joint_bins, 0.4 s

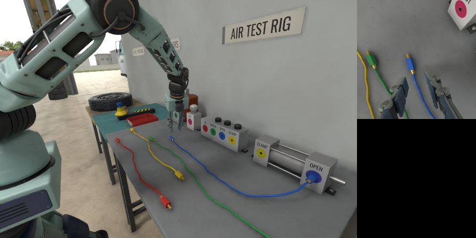R joints 30 50 51 95 -28 43 -50, 582 129 91, 9 31 -95, 97 -25 1, 36. Torso joints 374. Base. Camera 186 -521 409, 51 79 -34, 83 -55 -5

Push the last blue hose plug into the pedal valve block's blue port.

122 130 129 125 128 132 126 67 128 128 128 128
